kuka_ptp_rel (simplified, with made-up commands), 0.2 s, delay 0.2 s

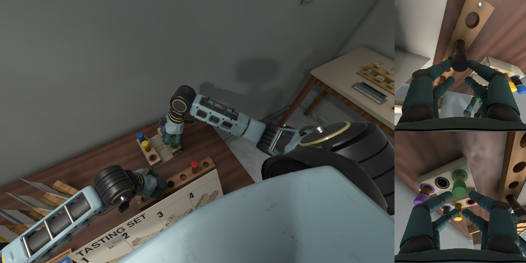R joints 21 30 -34 105 48 -87 -121, 457 -118 900, 12 32 -94, -94 34 0, 28, tips 19 -22 131, 19 23 131, -19 11 128, -19 -10 128. L joints 38 34 -77 122 -140 76 104, 324 0 889, 13 -32 -94, 92 38 0, 23, tips 19 19 131, 19 -20 132, -19 -18 131, -19 17 131. Torso joints 786. Base. Camera 112 -38 1472, 45 -29 -84, -54 -84 0

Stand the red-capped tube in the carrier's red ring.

R: PTP_REL {A1 -6.60, A2 5.15, A3 1.07, A4 8.23, A5 1.24, A6 0.84, A7 -2.10}
R: GRIP(33.2)
R: SET_middle({middle_x 0.0, middle_y 1.2, middle_z 0.5})
R: SET_ring({ring_x 0.0, ring_y -1.5, ring_z 0.5})
L: PTP_REL {A1 3.10, A2 -2.76, A3 2.46, A4 -1.61, A5 3.91, A6 2.95, A7 -0.50}
L: GRIP(5.9)
